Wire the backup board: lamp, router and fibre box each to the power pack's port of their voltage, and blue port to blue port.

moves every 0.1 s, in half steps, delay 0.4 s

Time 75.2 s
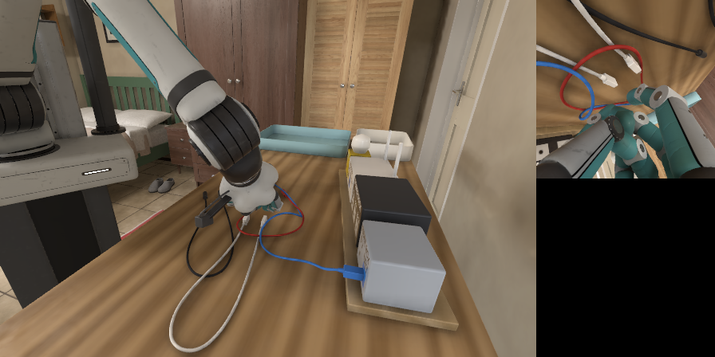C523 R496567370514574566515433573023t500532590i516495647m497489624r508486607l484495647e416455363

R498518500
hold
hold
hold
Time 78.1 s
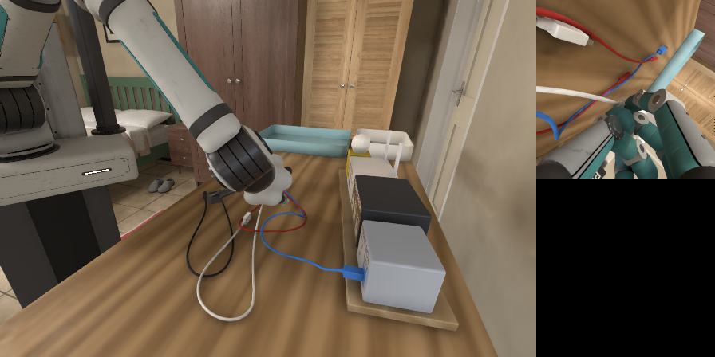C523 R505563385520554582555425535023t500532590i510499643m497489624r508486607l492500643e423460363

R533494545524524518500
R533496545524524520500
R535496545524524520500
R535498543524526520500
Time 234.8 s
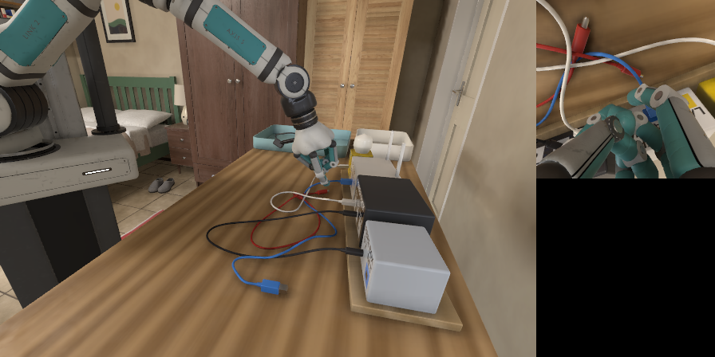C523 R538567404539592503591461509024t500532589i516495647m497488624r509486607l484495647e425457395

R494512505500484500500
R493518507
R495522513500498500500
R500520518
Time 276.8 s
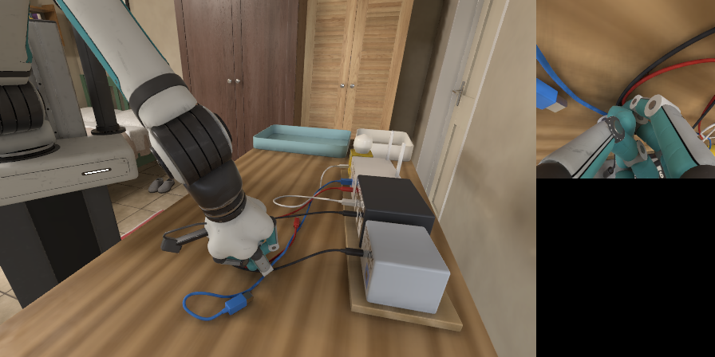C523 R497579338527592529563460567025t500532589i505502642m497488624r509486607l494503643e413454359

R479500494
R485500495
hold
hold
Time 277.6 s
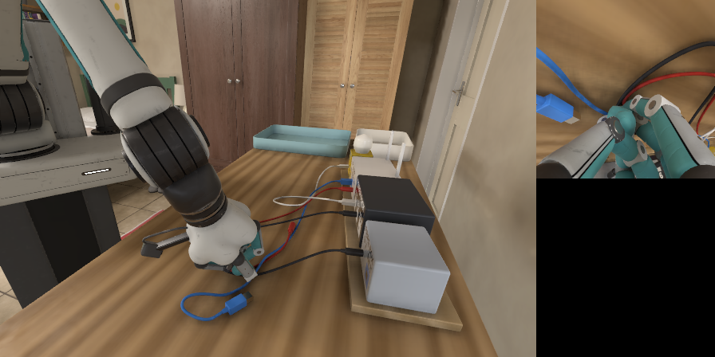C523 R491579335527592529563460567024t500532589i505502642m497488624r509487607l494503643e410452358

R478500498
R484496500
R490492501
R496480504
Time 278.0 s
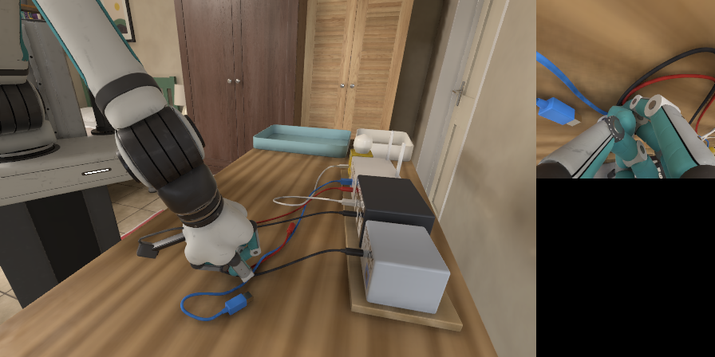C523 R489579335527592529563460567024t500532588i505502642m497488624r509487607l494503643e410452358

R501468508
R509458513
R514456517
R518458516
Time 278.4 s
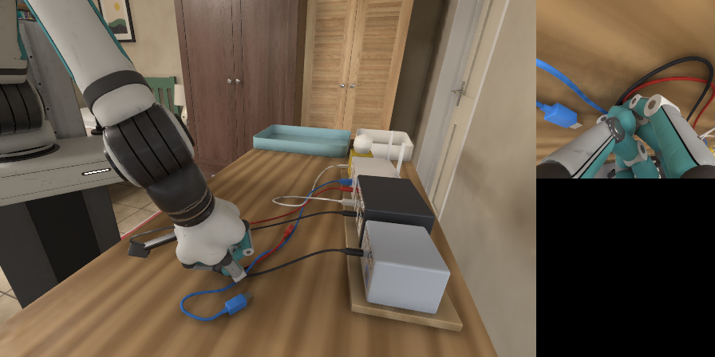C523 R487578335527592529563461567024t500532588i504501643m497488624r509487607l494502644e408450358

R518464514
R511478511
hold
hold
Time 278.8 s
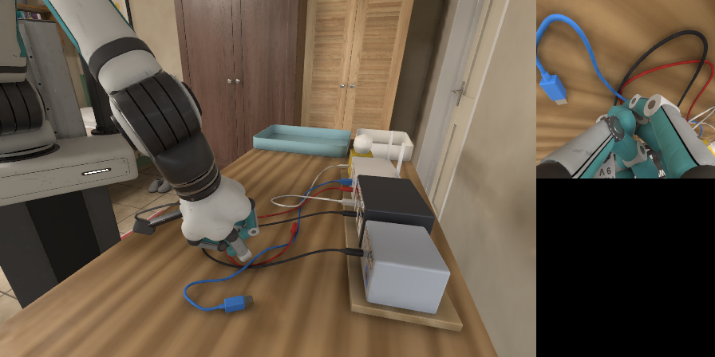C523 R490569338527592529563461567025t500532589i504501643m497488624r509486606l493502644e406448361

R498498498500500500500
hold
Ri504496501l495495500
Ri510494503l493494502
Ri510495503l493495502
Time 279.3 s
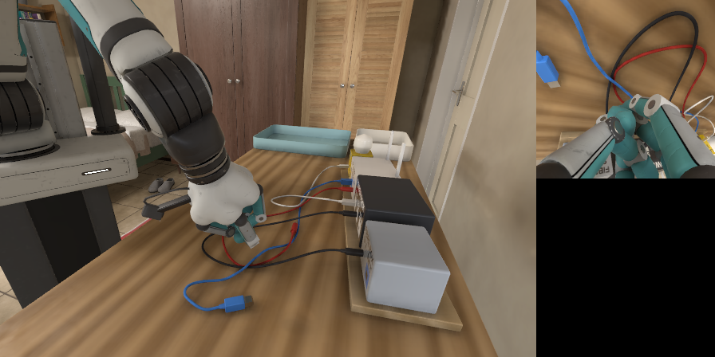C523 R492566339527592529563461567024t500532588i504501643m497488624r509487607l493502644e405446363

Ri508497503l495497502
hold
Rl498499501
hold
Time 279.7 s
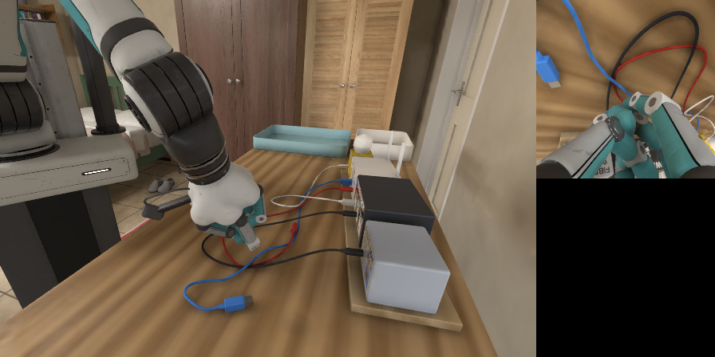C523 R492566339527592529563461567025t500532589i507498643m497488624r509486606l490498644e405447363

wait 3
R507496513500486500500
R519494530500470500500
R537492550500464500500
R549492565500466500500
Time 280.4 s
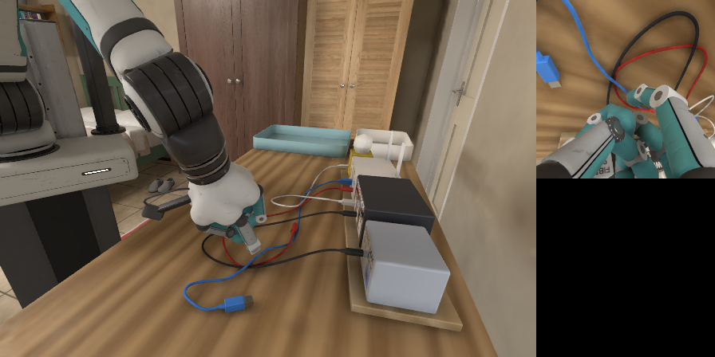C523 R492566339527592529563461567024t500532589i515495646m497488624r509487607l485495647e405447363

R551494569500470500500
R547496566500472500500
R540498558500474498500
R535502551500476498500
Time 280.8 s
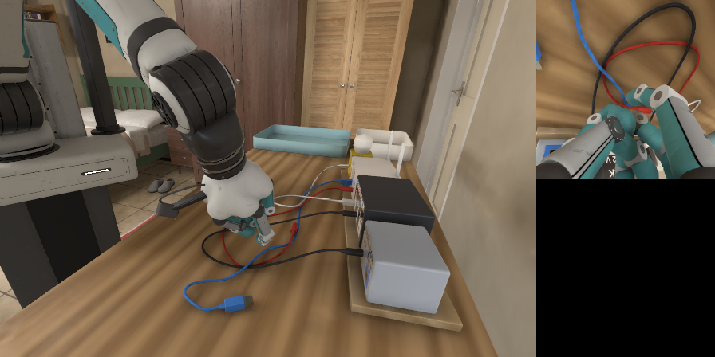C523 R496565345521592533550461577024t500532588i515495646m497488624r509487607l485495647e409449364

R528506539502478500500
R521510530502478500500
R512510517500482498500
R503510508500486498500
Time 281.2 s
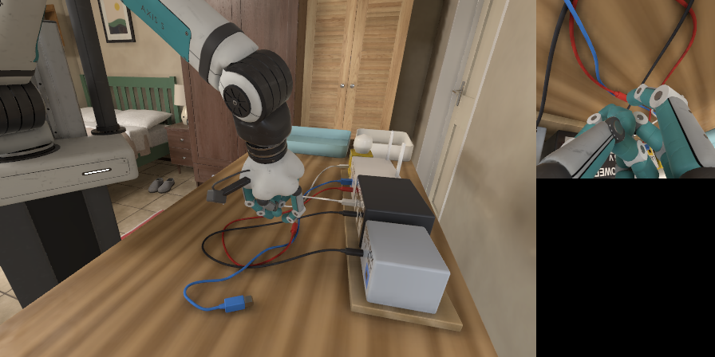C523 R507565359514592536533462586024t500532588i515495646m497488624r509487607l485495647e417453368

R498504502
hold
R498498500500500500500
hold
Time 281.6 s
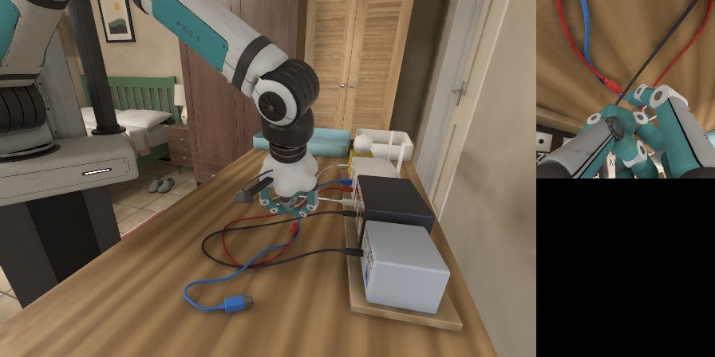C523 R512567366508592538519461590024t500532589i515495646m497488624r509486607l485495647e423458369

R498500500
R504508498500504498500
R511518493500508496500
R511524493500508496500
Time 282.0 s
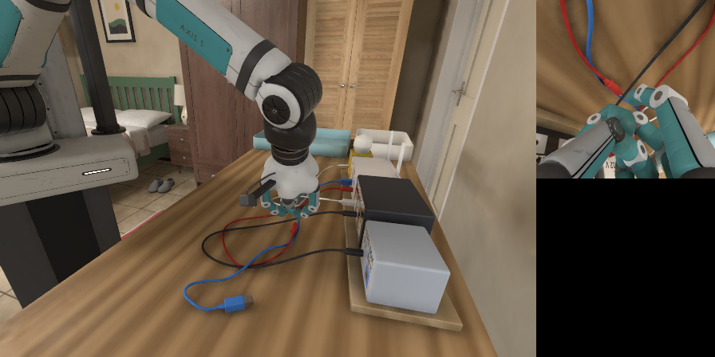C523 R512568366507592538516461591024t500532588i515495646m497488624r509487607l485495647e424459369

R506526495
R500522498
R498516500
R492508501
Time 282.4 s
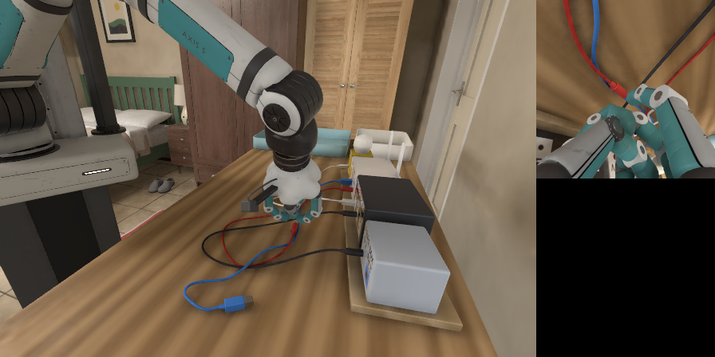C523 R514571365509592538518461590025t500532589i515495646m497488624r509486606l485495647e425460369

R488502503
R484498504
R484498504
R484496504
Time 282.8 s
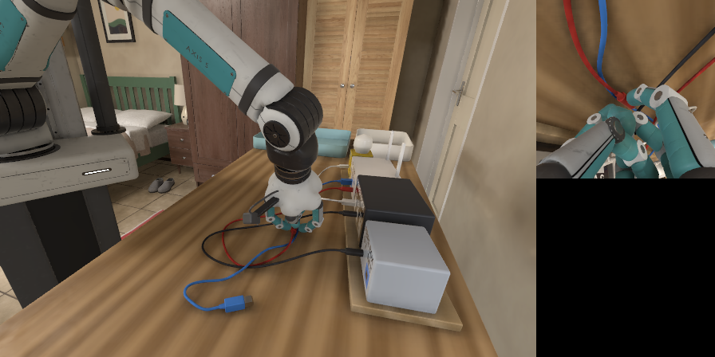C523 R515576365510592538519461590024t500532588i515495646m497488624r509487607l485495647e426463368

R486496503
R486498501
R490498501
hold
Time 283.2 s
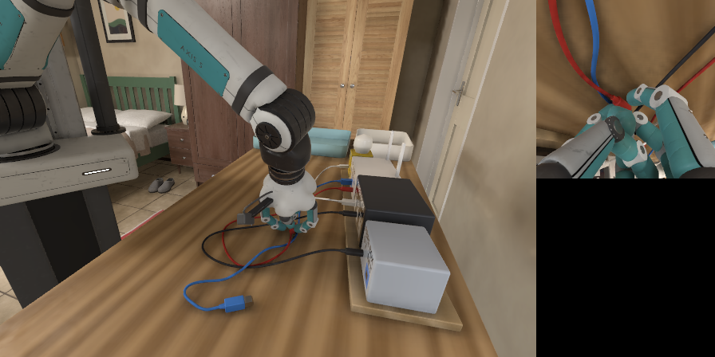C523 R512576365510592538519461590025t500532589i515495646m497488624r509486606l484495647e425461368

R496498502l501500500
hold
hold
hold
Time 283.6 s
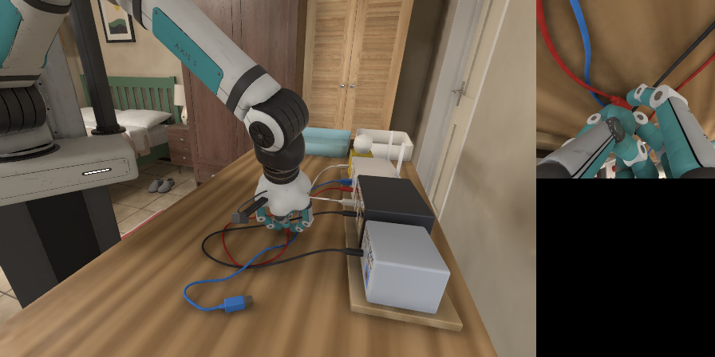C523 R510576365510592538519461590024t500532588i515495646m497488624r509487607l484495647e424460368

R500494500500490500500
R502490500500480500500l500499500
R502492500500480500500
R500498500500488500500
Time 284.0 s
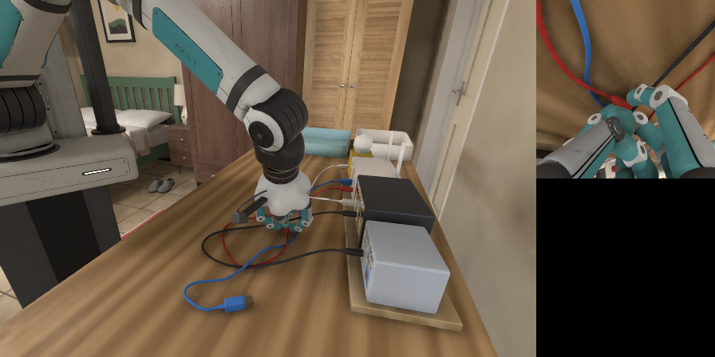C523 R510576366510592538519461590025t500532589i515495646m497488624r509486607l485495647e424460368

R498506500500494500500
R498512500l500501500
R498510500
Rl499500500
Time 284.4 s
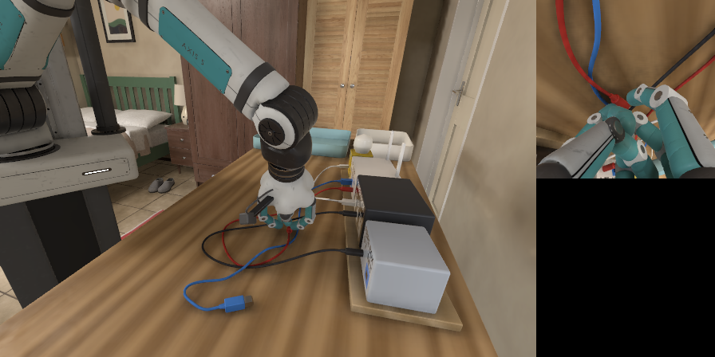C523 R511575366506592539509461592024t500532588i515495646m497488624r509487607l485494647e425461368

Rl498498501
Rl498496501
Rl499495502
Rl500497501
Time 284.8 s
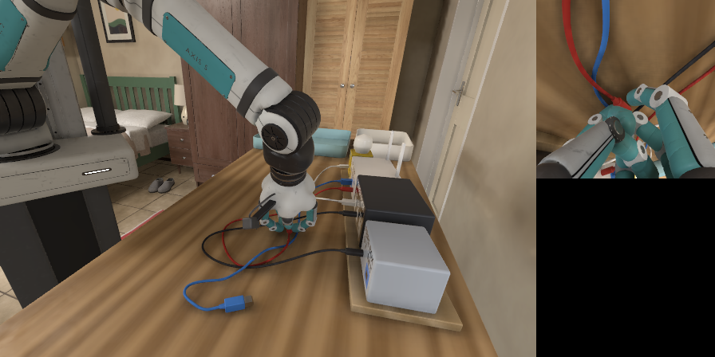C523 R511577365505592539507461592024t500532589i515495646m497488624r509487607l485496646e427463368

R498498500l501498501
R498494500
R496492500l501499500
hold
Rl500501499
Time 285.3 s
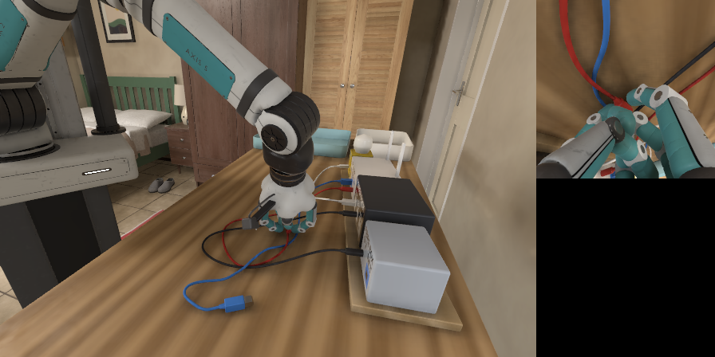C523 R511577366505592539507461592024t500532588i515495646m497488624r509487607l484495647e427463368

hold
R496498500
R492498501l500501500
R490496501
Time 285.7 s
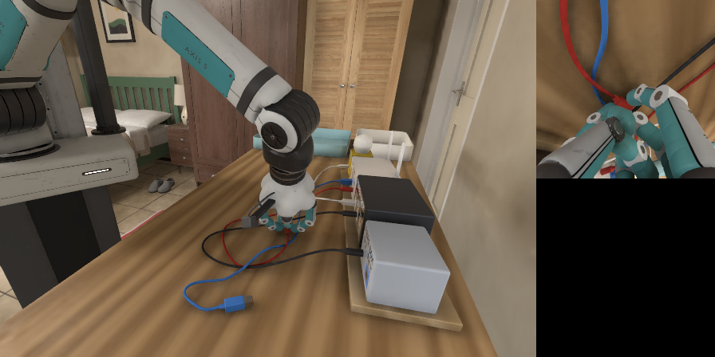C523 R511576366505592539507461592024t500532589i515495646m497488624r509487607l485494647e426462368

R488496501
R486498501
R488498501
R490498501
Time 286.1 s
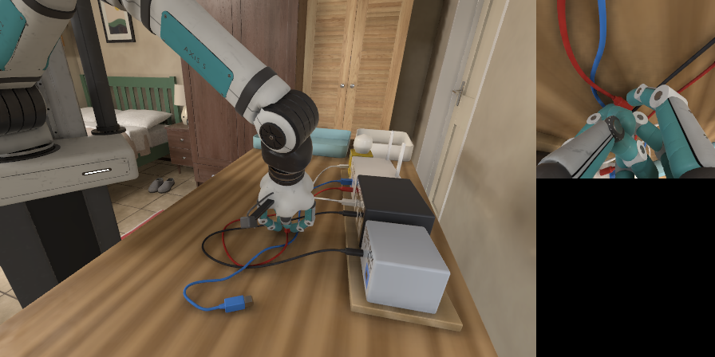C523 R510576366505592539507461592024t500532588i515495646m497488624r509487607l484495647e426462368

hold
R498498500
R506498499
R510500499
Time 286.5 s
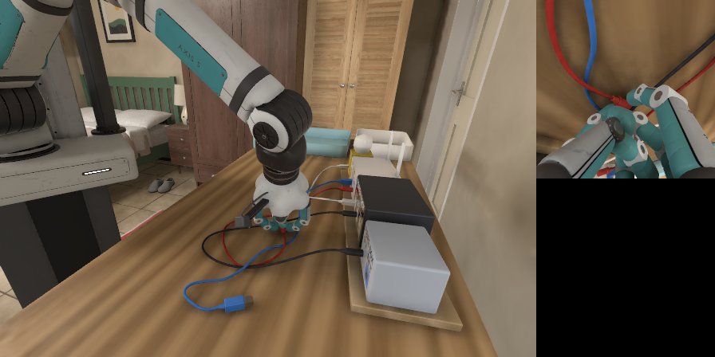C523 R508576366505592539507461592024t500532588i515495646m497488624r509487607l484495647e425461368

R506504499
R500504500
hold
R498500500i501500501
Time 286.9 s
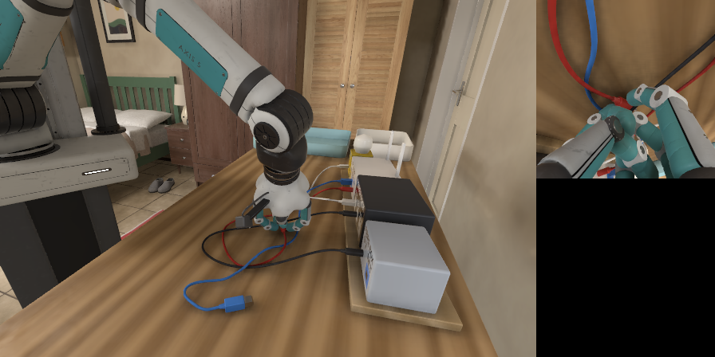C523 R509576366505592539507461592025t500532589i515495646m497488624r509486606l485495647e425461368

Ri501499501l499499500
Ri501499502
Ri501498502l499498500
Ri502497502
Ri501498501l512504496
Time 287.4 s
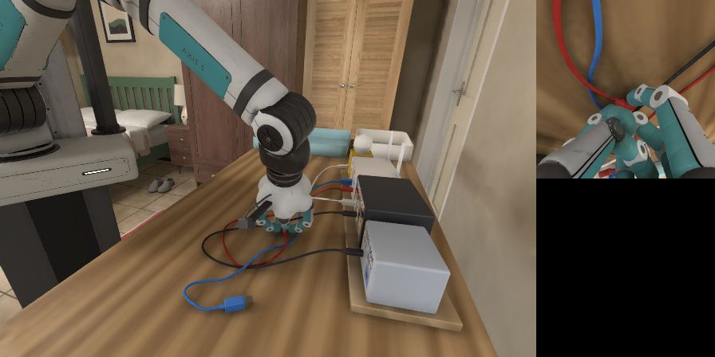C523 R510577365505592539507461592024t500532588i515496646m497488624r509487607l485496647e426462368

Ri485504493l513505495
Ri485504492l513505494
Rl514505491
Rl516503489
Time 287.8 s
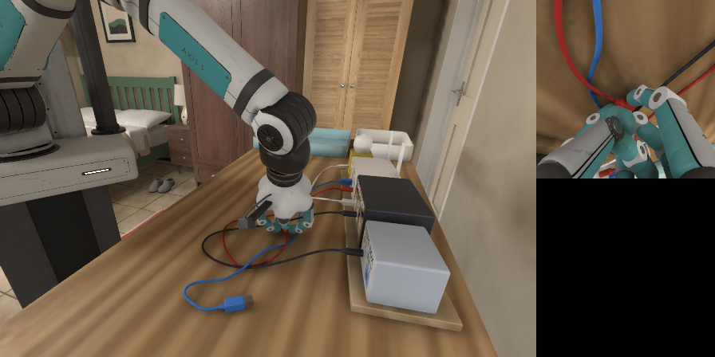C523 R510577365505592539507461592025t500532589i515496647m497488624r509486606l484494646e426462368

Ri488501494l516502490
Rl514501491
Ri487500493l512500493
Ri486501492
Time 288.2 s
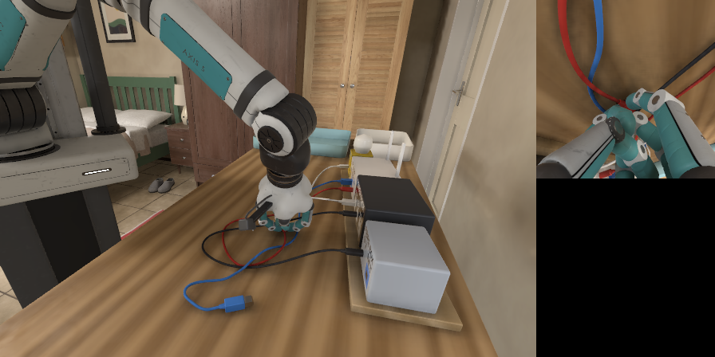C523 R510577366505592539507461592024t500532588i512499646m497488624r509487607l491499645e426462368

hold
hold
R498496496
R497494492
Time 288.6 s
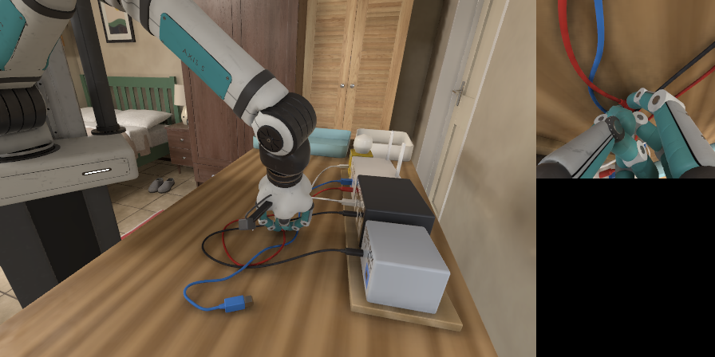C523 R510577366505592539507461592025t500532589i513499647m497488624r509486607l492500643e426462368

R497492486
R496492484
R496494482
R494492483
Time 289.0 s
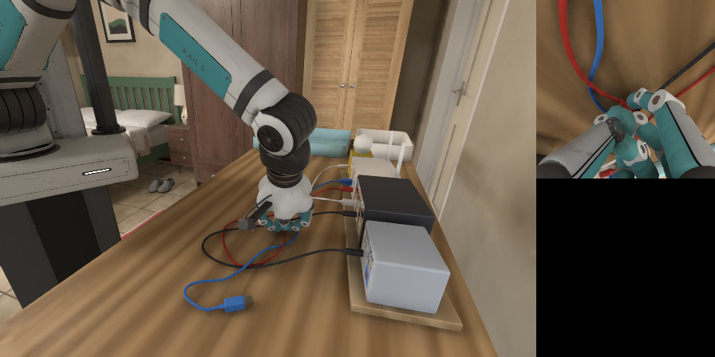C523 R510577365505592539507461592024t500532588i513499646m497488624r509487607l492500643e426462368

R495480486500506500500
R495466490500514500500
R495466494500524500500
R500472496500534500500
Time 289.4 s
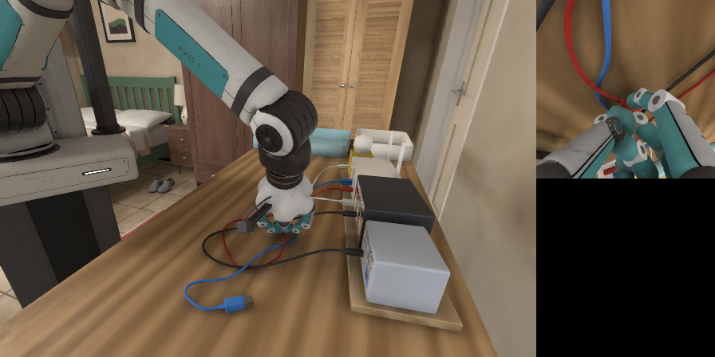C523 R509576361505592539507461592025t500532589i513499646m497488624r509487607l492500643e426462366

R504478498500538500500
R508480499500540500500
R510482499500540500500
R514484499500538500500
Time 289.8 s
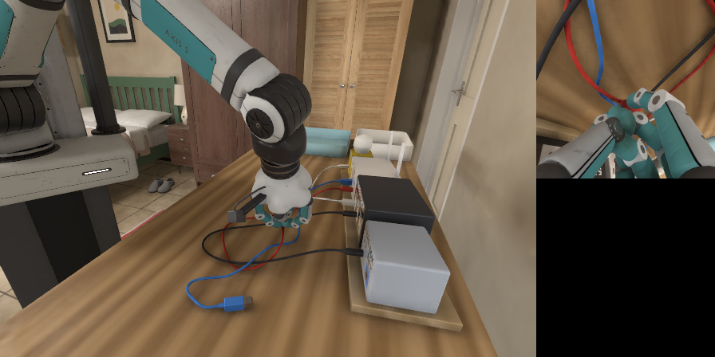C523 R509570359510592538519461590024t500532588i513499646m497488624r509487607l492500643e422459366

R516486498500538500500
R516488498500540500500
R516490500500540500500
R520492500500538500500
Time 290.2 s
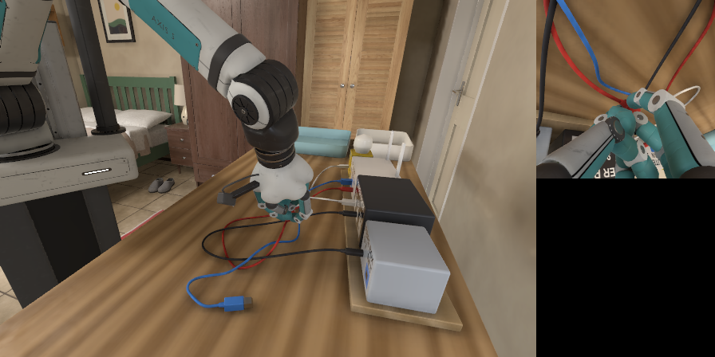C523 R512567359520592533545461580024t500532589i513499646m497488624r509487607l492500643e418454368

R522494500500538500500
R522494500500540500500
R522496500500540500500
R522498500500538500500
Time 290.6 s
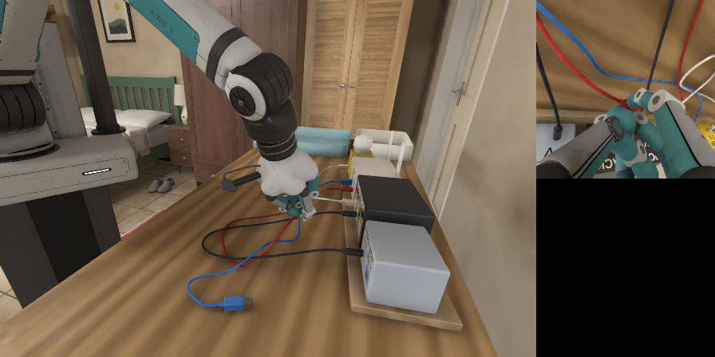C523 R516565358529592526566461564024t500532588i513499646m497488624r509487607l492500643e417452370

R522500500500538502500
R522502500500540502500
R522502500500540500500
R520504502500540500500
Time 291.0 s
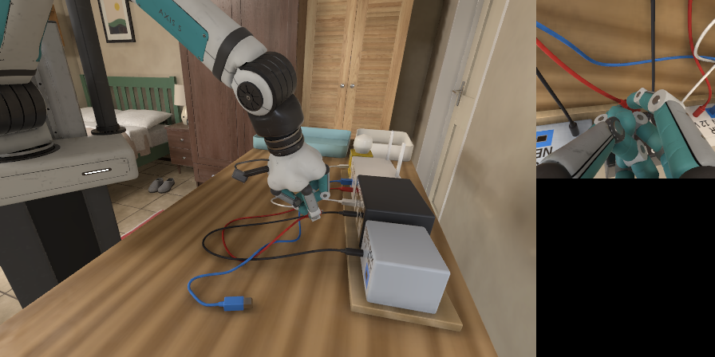C523 R522565358535592517582461542024t500532588i513499646m497488624r509487607l492500643e417452372

R520504500500540500500
R518506500500538500500
R516508498500536500500
R512508499500534500500
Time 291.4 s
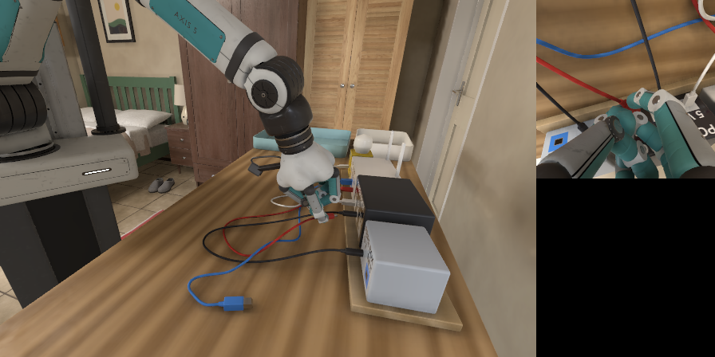C523 R527565357537593507591462517025t500532589i513499646m497488624r509486606l492500643e419453374

R510504501498528500500
R504504500498522500500
R500502500
hold
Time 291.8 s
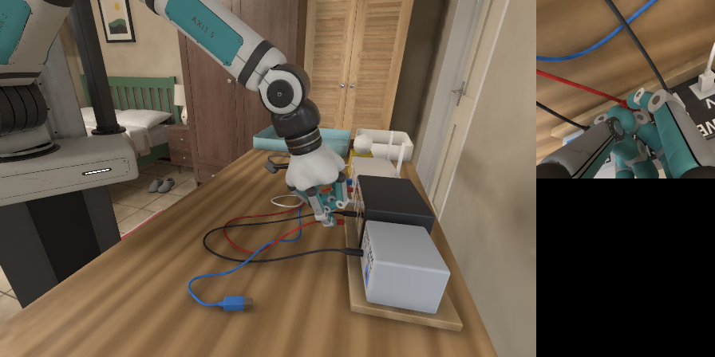C523 R531568357537593497592463491024t500532588i513498646m497488624r509487607l492500643e422456376

R498496500
hold
hold
R500500500500504496500
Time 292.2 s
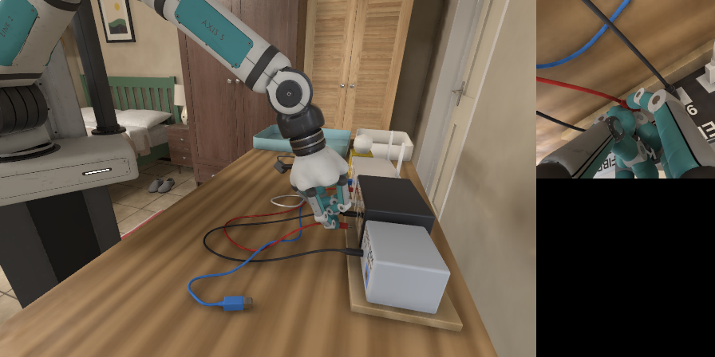C523 R533569357536593491591463480025t500532589i513498646m497488624r509486606l492500643e424457378

R504502500499506494500
R506500499499504494500
R506498499500502496500
R504498500500502498500
R504498500
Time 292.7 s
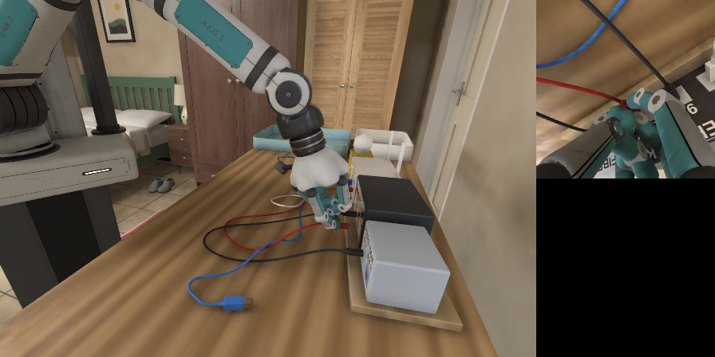C523 R533569356538592491590461478024t500532588i513498646m497488624r509487607l492500643e424457378

R506498499
R506496499
R504498500
hold
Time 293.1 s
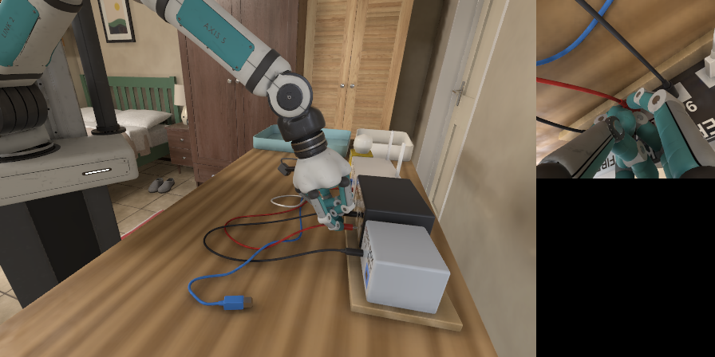C523 R535569356539591490588459477025t500532589i513498646m497488624r509486606l492500643e425458378

hold
R500496500500500498500
hold
hold
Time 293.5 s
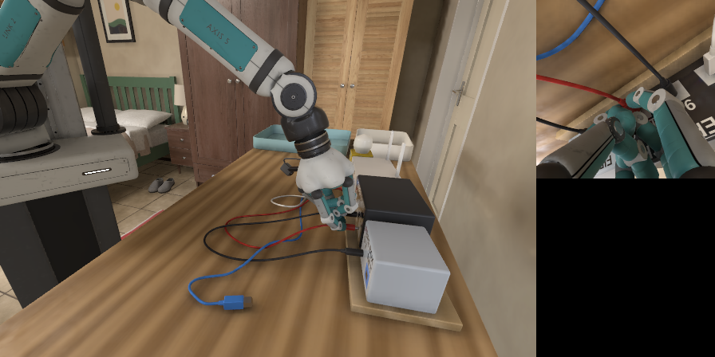C523 R536569356539591490588459477024t500532588i513497647m497488624r509487607l492499643e425459378

R500500498
R500502500
R502498502
R502490502
